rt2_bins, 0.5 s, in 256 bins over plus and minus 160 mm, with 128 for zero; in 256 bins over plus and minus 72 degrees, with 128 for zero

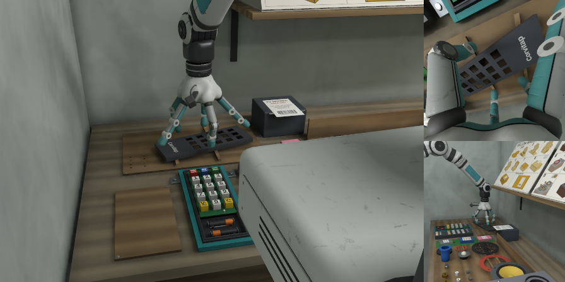R 705 130 872, 0 0 -100, 98 22 0, 106, tips 0 -61 146, 113 -37 129, 36 49 147, -36 49 147, -111 -36 130. Base. Camera -133 320 1289, 86 -23 -46, -25 -97 0

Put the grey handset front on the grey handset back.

0 132 129 115 128 128 126 84 128 128 128 128 128 128 128 128 128 128 128 128 128 128 128 128 128 128
